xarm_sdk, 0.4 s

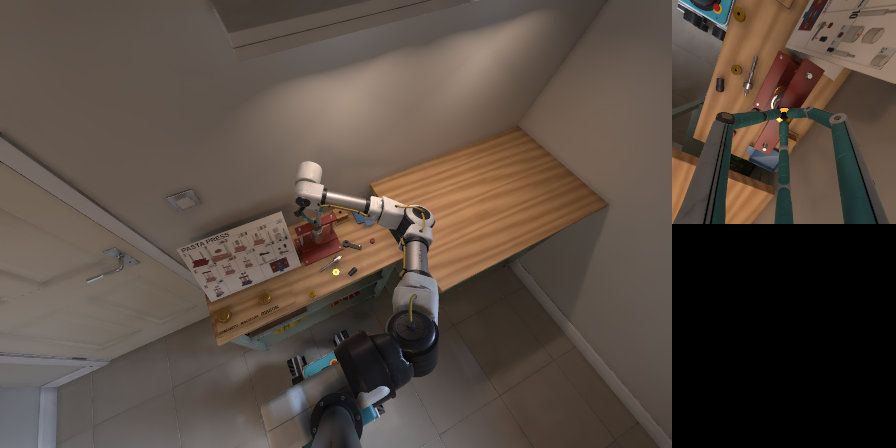R 579 -204 235, 0 0 -100, 100 -2 0, 10, tips 0 -12 199, 10 6 199, -10 6 199. Camera 38 -37 1212, 44 -21 -87, -44 -90 0
arm.set_servo_cartesian([578.6, -203.7, 235.1, -179.7, -0.1, 88.7])
arm.set_gripper_position(51)
arm.move_thumb(0.0, -11.6, 199.1)
arm.move_index(10.1, 5.9, 199.2)
arm.move_middle(-10.1, 5.7, 199.3)

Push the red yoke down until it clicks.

arm.set_servo_cartesian([577.5, -203.6, 215.2, -179.8, -0.1, 88.7])
arm.set_gripper_position(59)
arm.move_thumb(0.0, -12.9, 199.8)
arm.move_index(10.5, 6.9, 199.2)
arm.move_middle(-10.6, 6.2, 200.1)
